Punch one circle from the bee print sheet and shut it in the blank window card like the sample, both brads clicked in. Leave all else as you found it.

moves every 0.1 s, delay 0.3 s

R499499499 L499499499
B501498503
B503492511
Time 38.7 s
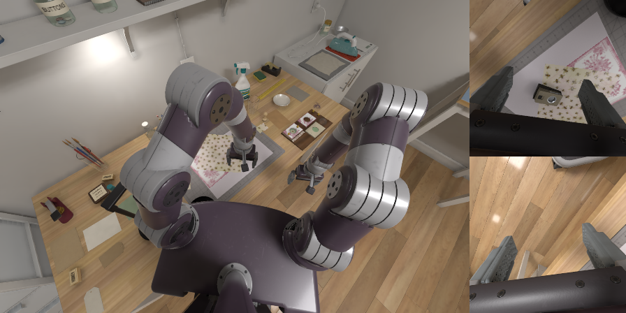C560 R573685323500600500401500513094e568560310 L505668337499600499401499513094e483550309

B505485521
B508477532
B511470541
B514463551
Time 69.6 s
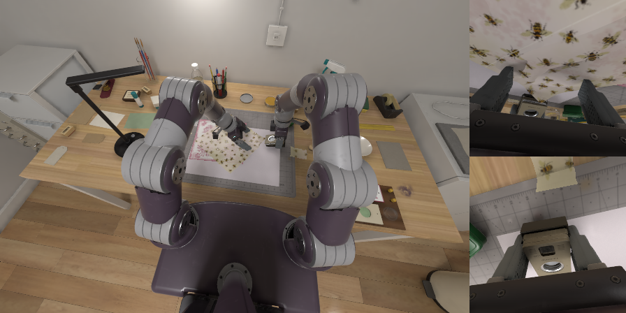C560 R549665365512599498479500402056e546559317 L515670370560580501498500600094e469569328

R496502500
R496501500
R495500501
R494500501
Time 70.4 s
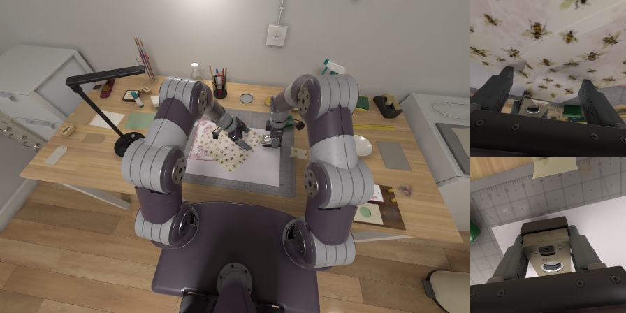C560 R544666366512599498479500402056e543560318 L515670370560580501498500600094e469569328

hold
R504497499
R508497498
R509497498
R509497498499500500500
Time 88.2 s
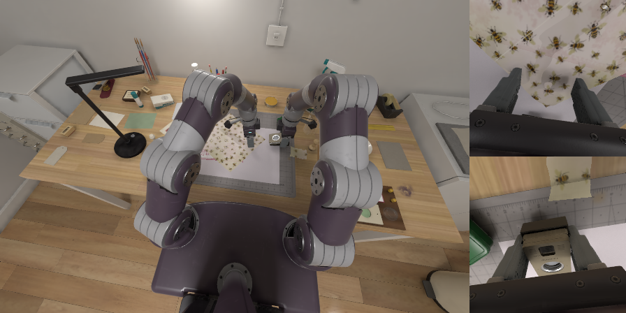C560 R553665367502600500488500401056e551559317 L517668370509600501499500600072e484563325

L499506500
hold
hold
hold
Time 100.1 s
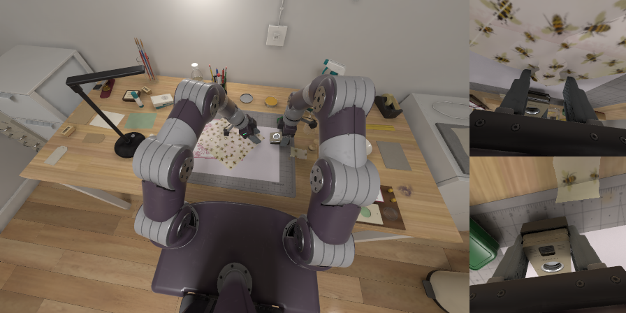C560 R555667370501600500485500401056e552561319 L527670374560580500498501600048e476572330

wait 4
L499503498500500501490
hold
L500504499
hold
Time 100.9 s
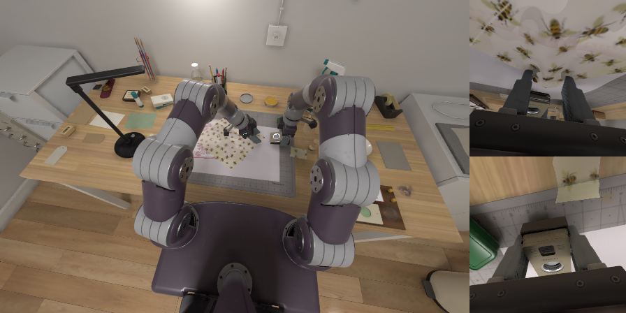C560 R555667370501600500485500401056e552561320 L527670374560580500498501600043e476572330

L500503499500500500492
hold
hold
hold
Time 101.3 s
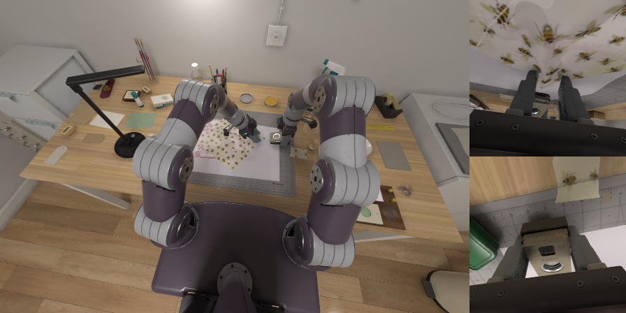C560 R555667370501600500485500401056e552561320 L527670374560580500498501600034e476572330

L499504498500500501494
hold
L500503498
hold
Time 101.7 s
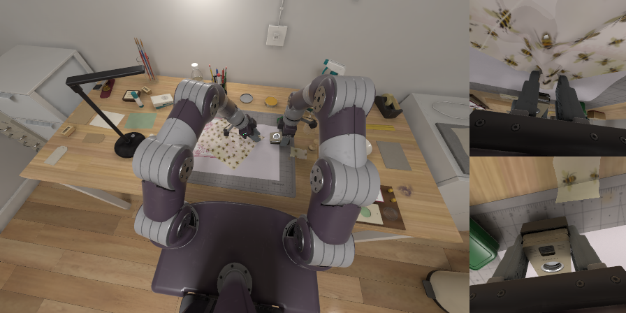C560 R555667370501600500484500401056e552561319 L527670374560580500499501600026e476572330

hold
hold
L499504498
hold
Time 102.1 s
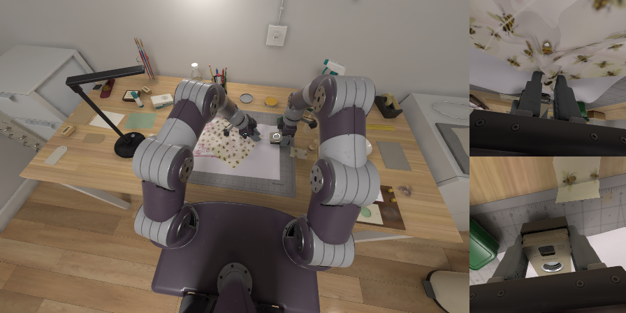C560 R555667370501600500485500401056e552561319 L527670374560580500498501600021e476572330

hold
R503496500 L499502498
R507493500 L499500498
R508492499 L499499499500500500497
R507492499 L500498499500500500529
R505494499 L500498498
hold
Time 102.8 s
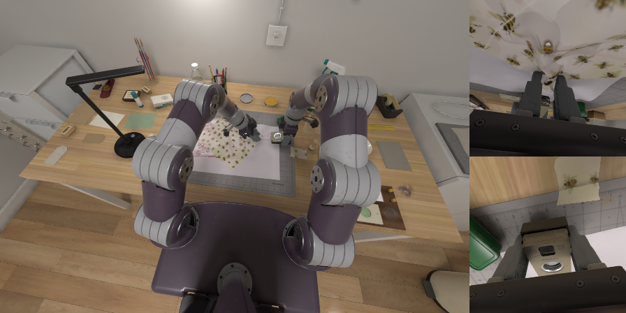C560 R556666370501600500484500401056e553561319 L527670374560580500498501600021e476572330

L499498499
hold
hold
hold
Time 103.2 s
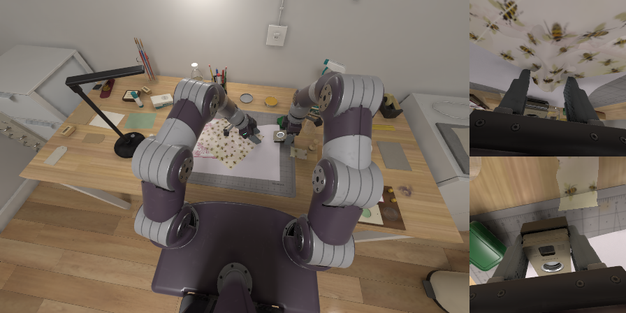C560 R558664370501600500484500401056e554560318 L527670374560580500498501600050e476571330

hold
hold
hold
L499499500
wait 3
L501499499500500508500
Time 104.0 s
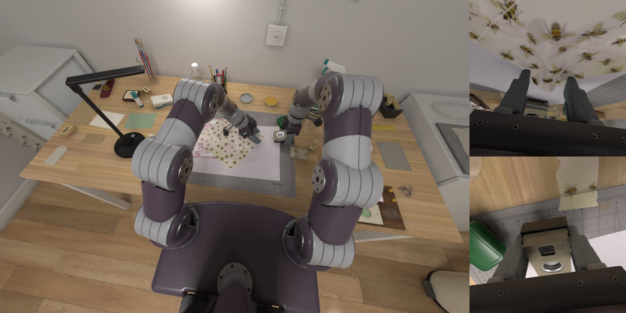C560 R558664370501600500485500401056e554560318 L526669374560580500498501600050e476571330

L501499498500500516500
L501499499501500519500
L501500499500500519500
L501501499500500519500
L500501500500500518500
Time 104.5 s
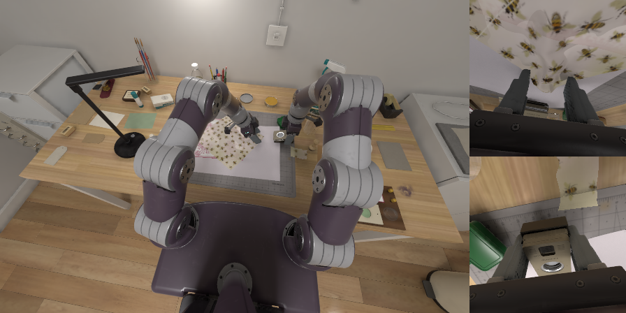C560 R558664370501600500485500401056e554560318 L527669374550587500499501600050e479569329

L500500500500499512500
hold
hold
hold
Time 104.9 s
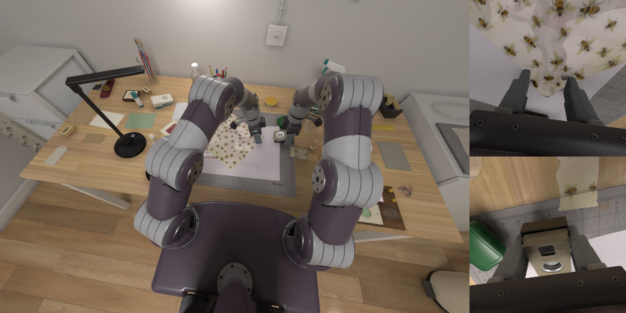C560 R558664370501600500485500401056e554560318 L527670374524597500499501600050e487569327

L500500498500501500484
L501500497500500500490
L501499497501500500490
L500499499501500500490
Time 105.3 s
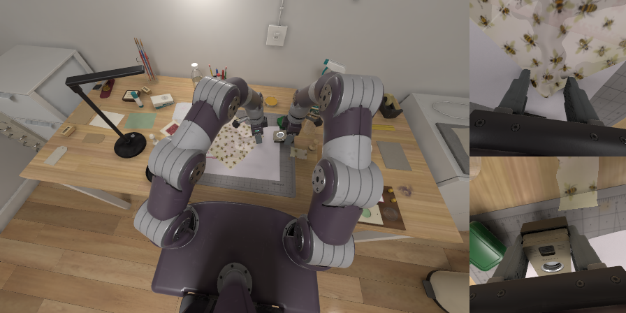C560 R558664370501600500485500401056e554560318 L527670374520598500498500600050e488569327

L499499500500500500490
L499499500500500500490
hold
L500499499500500500493
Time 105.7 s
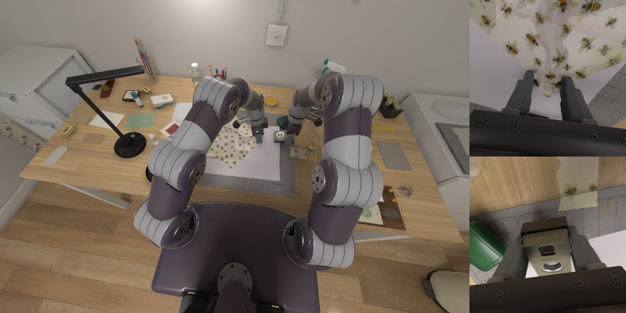C560 R558664370501600500485500401056e554560318 L528670373520598501498500600040e488569327

hold
L499499499
hold
hold
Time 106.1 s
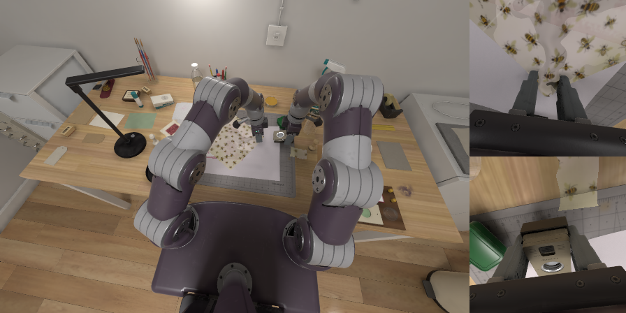C560 R558664370501600500485500401056e554560318 L528670373520598500498500600022e488569327

L500499499500500500490
hold
hold
hold
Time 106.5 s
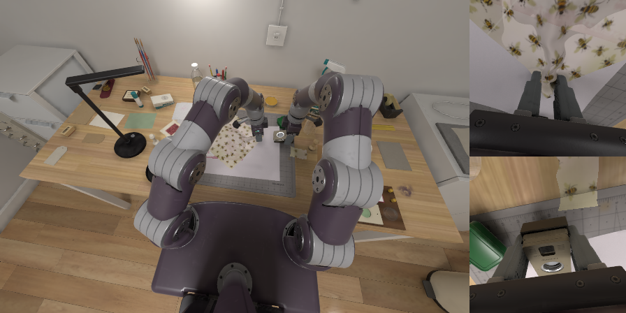C560 R558664370501600500485500401056e554560318 L527670373520598500498500600014e488569327

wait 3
L500499502500497499500
L501499506500494498500
L502499509501491498500
L503498511501488499500
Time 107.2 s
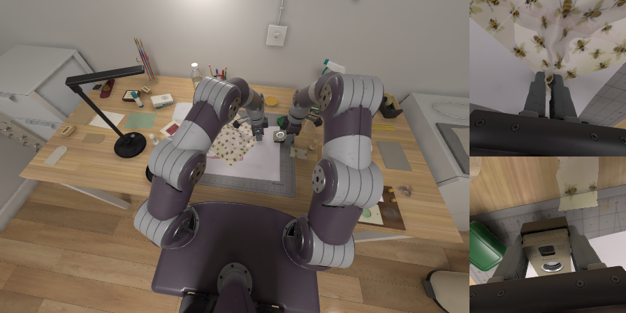C560 R558664370501600500485500401056e554560318 L528670373520598500498500600012e488569327

L503497512500487499500
L503498513500487498500
L501499514501486498500
L500498513501486498500
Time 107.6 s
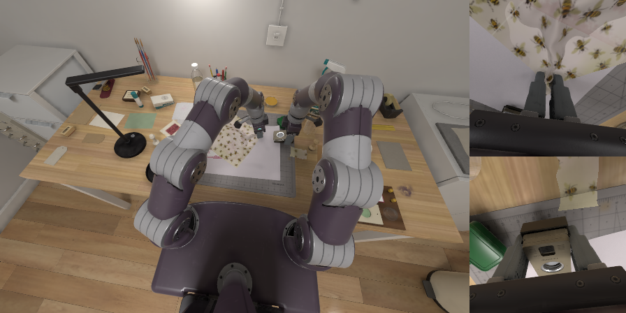C560 R558664370501600500485500401056e554560318 L529670378522597504482500598012e488570328

L499498512501488498500
L499498510501490499500
L499498505501494499500
L499499501
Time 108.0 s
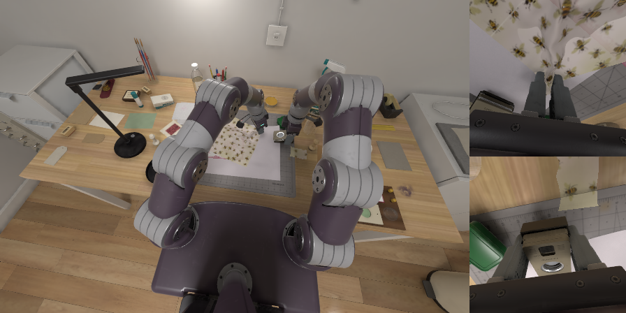C560 R558664370501600500485500401056e554560318 L530669384523597509462500593012e488572330

hold
hold
hold
L499497502500497500500
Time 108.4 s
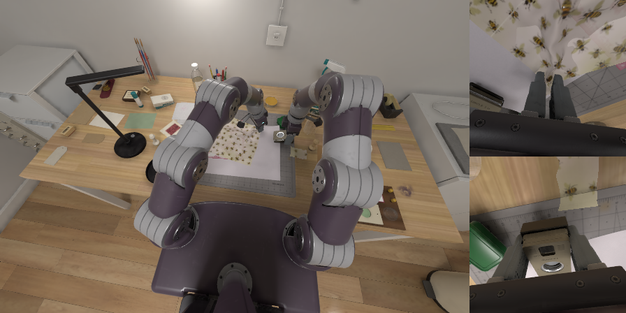C560 R558664370501600500485500401056e554560318 L529669387523597512456500590012e488573330

L499495505500493500500
L497496509501490499500
L496498511501488499500
L495499512501487498500
L495499512501486498500
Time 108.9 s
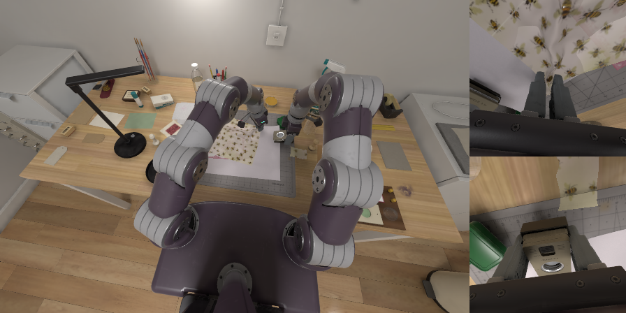C560 R558664370501600500485500401056e554560318 L529668388523597513451500587012e488573330

L494498511501486499500
L493498510502486499500
L492499510502487499500
L493499509501490499500
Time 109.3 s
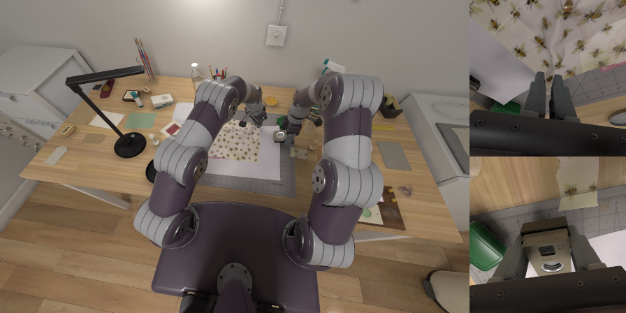C560 R558664370501600500485500401056e554560318 L527668393522596518435500576012e487574331

L495499505
L498499501501498500500
hold
L499499498500500500500
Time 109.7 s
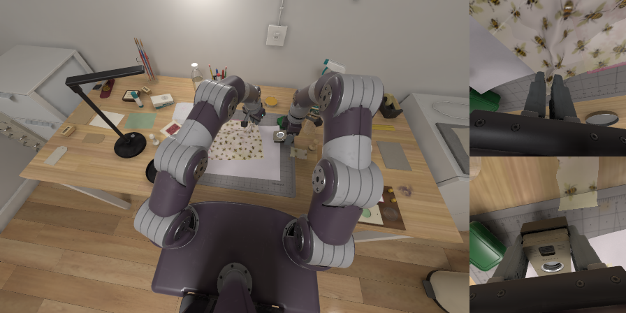C560 R558664370501600500485500401056e554560318 L525668397519595524423500563012e487574332

L499499499
hold
L499499500500499500500
L496498501500496500500
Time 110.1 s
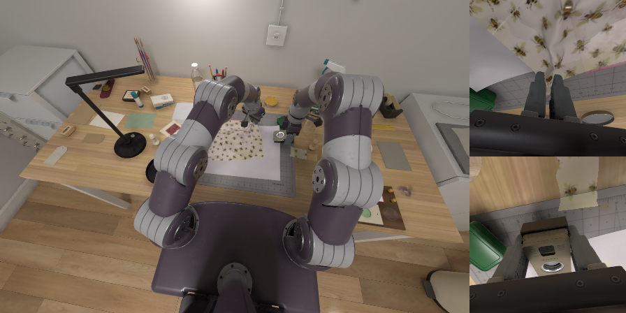C560 R558664370501600500485500401056e554560318 L524668398519595525421500561012e487574332

L491498503501493499500
L486499506502489499500
L483499507502486499500
L481498507501484499500
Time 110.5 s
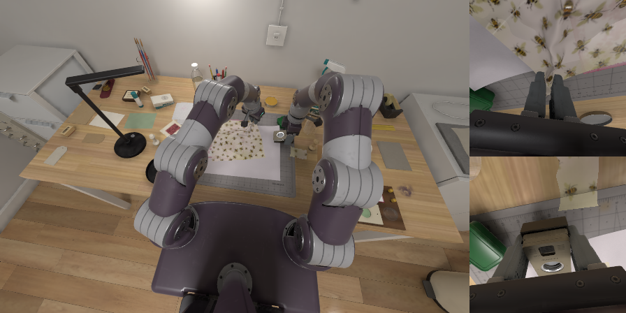C560 R558664370501600500485500401056e554560318 L523668399518595525419500559012e486574332

L480498506502484499500
L480499504502485500500
L481499503502486500500
L482500503501487500500
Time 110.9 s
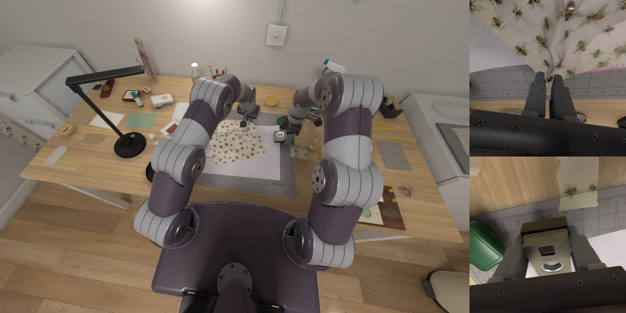C560 R558664370501600500485500401056e554560318 L517668402514594530409500541012e484573333

L484502503501488500500
L488503502501491500500
L492502501501494500538
L496501500501497500500
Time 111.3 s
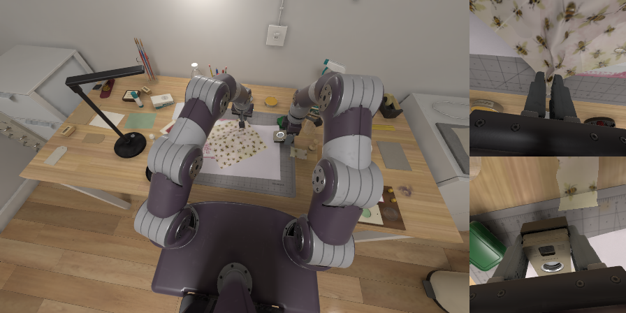C560 R558664370501600500485500401056e554560318 L509668404508593535403500523012e482572333

hold
hold
hold
hold
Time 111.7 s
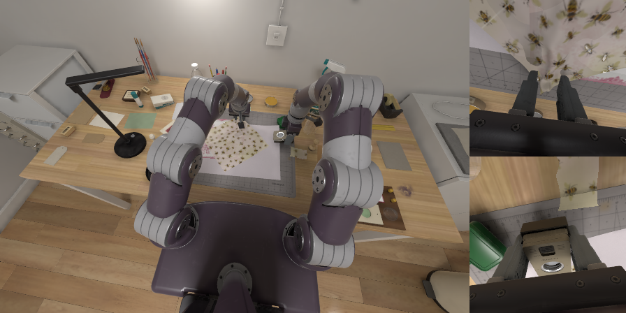C560 R558664370501600500485500401056e554560318 L505669405504593537401500511045e481572333

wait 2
L499484499
L499472497500502500540
L498473492500512500540
L497481487500523500536
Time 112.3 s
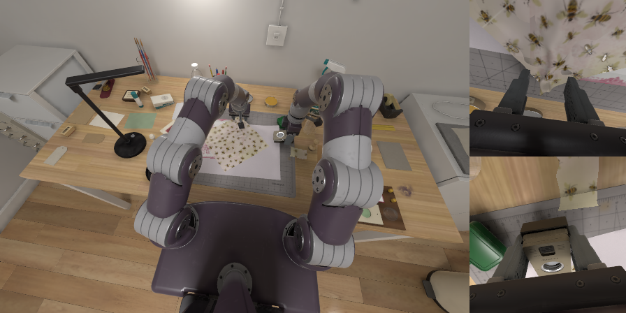C560 R558664370501600500485500401056e554560318 L505669405504593537401500511050e481572333

L496488483499529500500
L495492482499531501500
L495494481499532501500
L495495480499532500500
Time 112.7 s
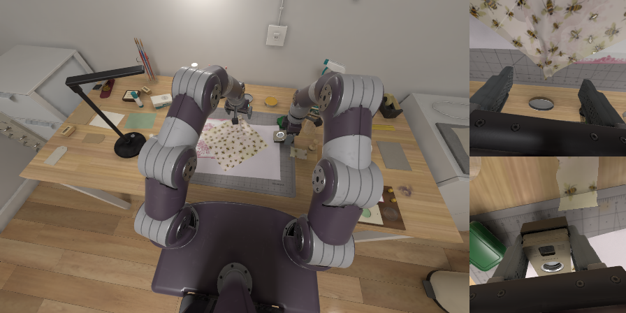C560 R558664370501600500485500401056e554560318 L504659402511593536404500528094e477564329

L495496480500531500500
L495497480500531500500
L495498480499532501500
L494500480499532501500
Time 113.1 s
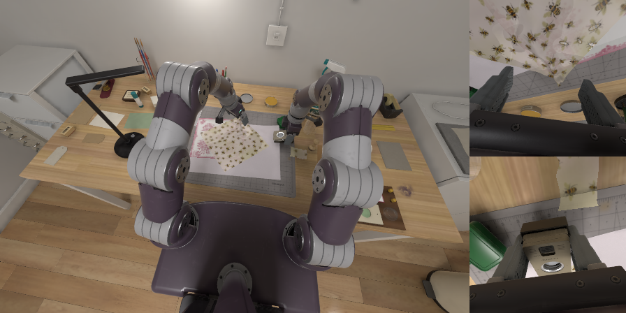C560 R558664370501600500485500401056e554560318 L502656393526593525432500573094e472559326

L493501480499531500500
L493502480499531500500
L493503479500531501500
L494504481500528501500
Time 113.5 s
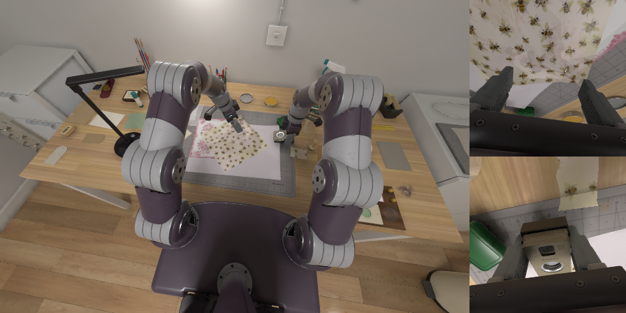C560 R558664370501600500485500401056e554560318 L500656386533594512468500595094e468559325

L496502488500517501500
L498500495500506500500
L499499498499501500500
hold
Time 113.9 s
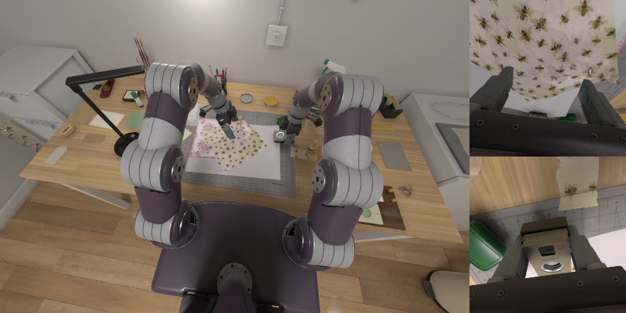C560 R558664370501600500485500401056e554560318 L497657377534594496513500599094e466560326

L500500500
hold
R499499498500501500500 L502500498501500501500
R499499493500503500500 L515505493502500506500
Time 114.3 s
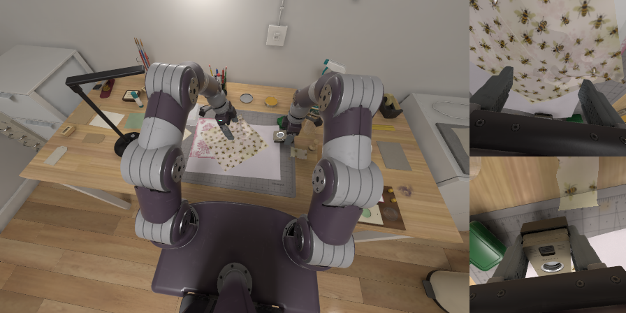C560 R558664370501600500485500401056e554560318 L497658376534594493519501598094e466560327

R500500487500504500500 L530510488502499512500
R501501483500505500500 L537512485502499515500
R500501483500505500500 L537512485503499515500
R499500484500505500500 L535512486503499515500
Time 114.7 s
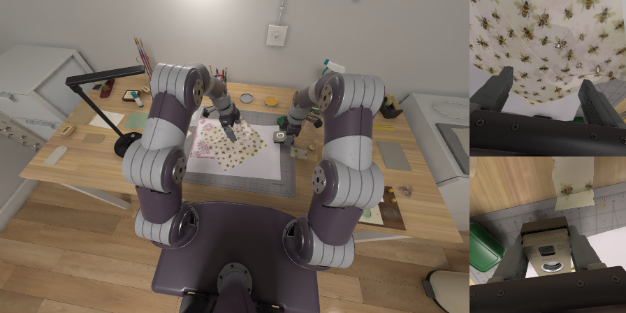C560 R558664368501600500482500402056e554559317 L502660374528596494519500598094e469560326

R498501483499505500500 L532513486503499513500
R499501483499505500500 L521515491502500508500
R499500485500505500500 L508516496
R499499491 L501512499
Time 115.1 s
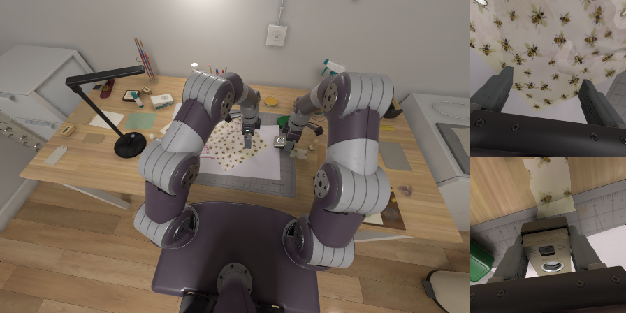C560 R558665361501600500474500403056e554556314 L517666368504600498518501598094e484563323

L498506500
R499499499 L498502499
L499500499
hold
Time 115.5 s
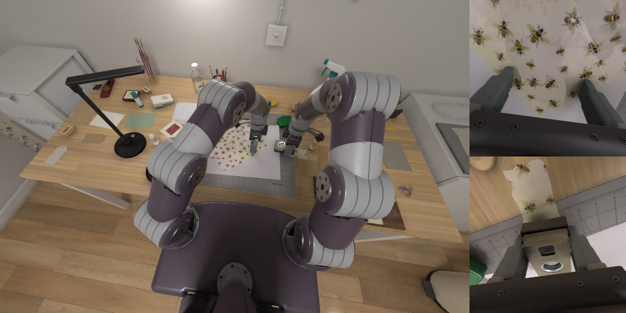C560 R558665356501600500469500405056e554554311 L521672367500600499518501598094e491568324

hold
L499500499
L500502499
L500503499
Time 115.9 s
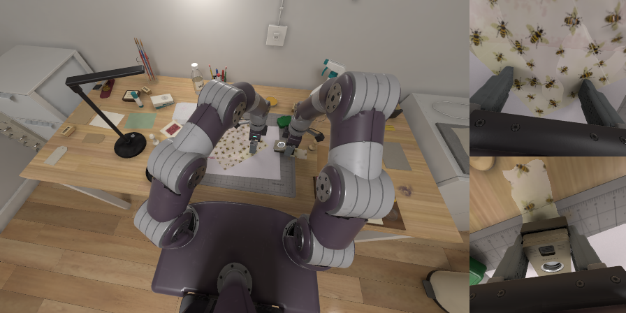C560 R558665356501600499469500405056e554554312 L521672367500600499518501598094e491569324

L499504499
hold
hold
hold
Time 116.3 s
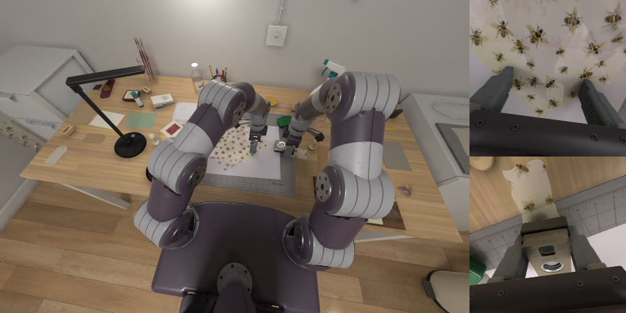C560 R558665356501600500469500405056e554555312 L521672367500600499518501598094e491569324

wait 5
L499505499500500500492
L499504499
hold
hold
hold
hold
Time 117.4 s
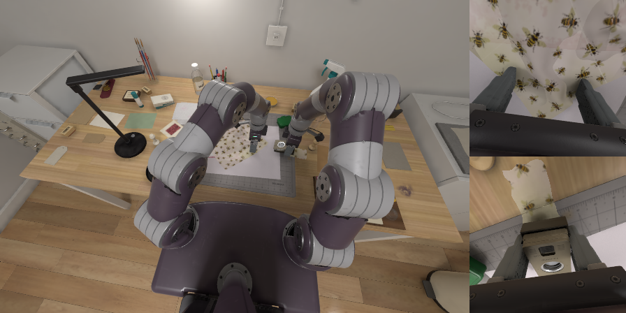C560 R558665356501600500469500405056e554555312 L521672368500600499518501598087e491569324

L499504499499500497500
L499503499498500490500
L499503498497500485500
L499503499497500483500
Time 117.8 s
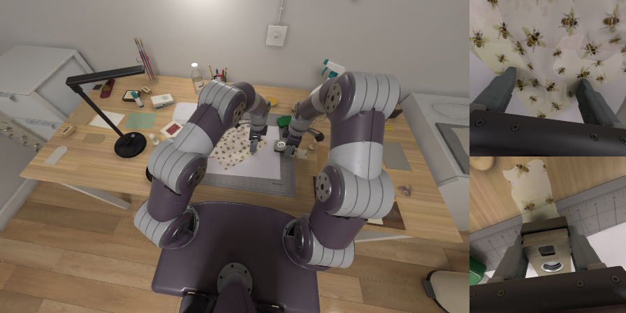C560 R558665356501600500469500405056e554555312 L521672368500600499518501598086e491569324

L498503499497500483500
L499504499497500483500
L499504499497500483500
L498505499497500482500
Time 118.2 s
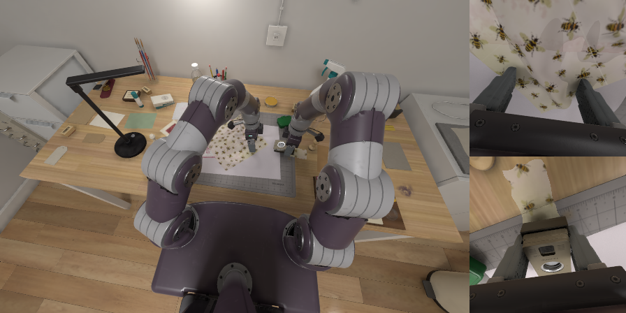C560 R558665356501600500469500405056e554555312 L521671368518598496518501598086e485567326

L498505499497500482496
L498505499497500483500
L499506499498500487500
L499506499499500493500
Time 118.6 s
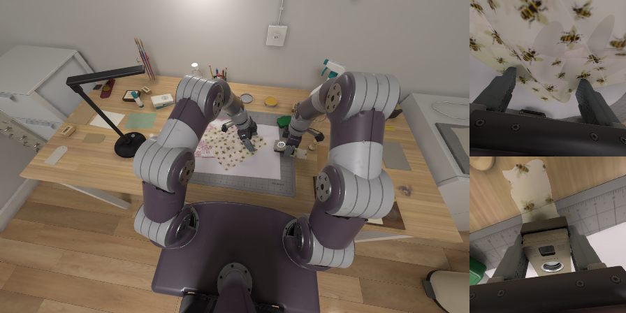C560 R558665357501600500469500405056e554555312 L521671368543590492518501598086e478568328

hold
hold
hold
hold
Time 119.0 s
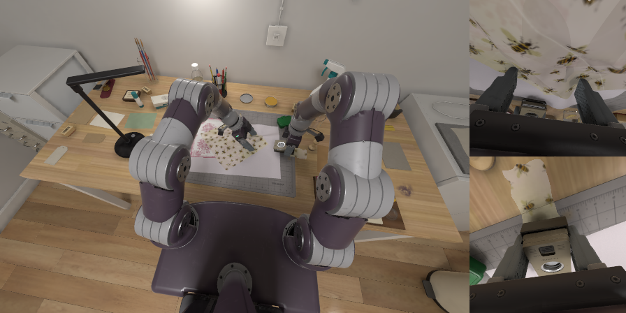C560 R558665357501600500469500405056e554555312 L521670368559580489518501598083e473572331

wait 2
L499506498501500501511
L499505498
L499504498
hold
L499505498
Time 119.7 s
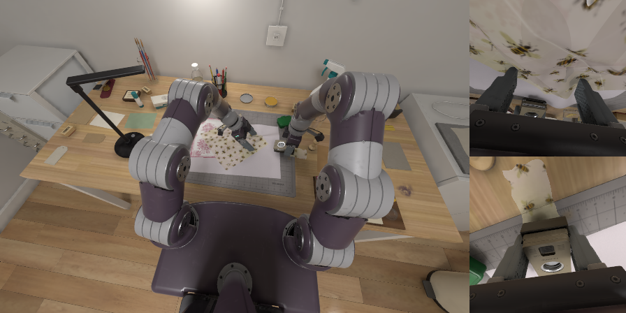C560 R558665357501600500469500405056e554555312 L520670368560580489518501598087e472572331

L499504498
hold
hold
hold
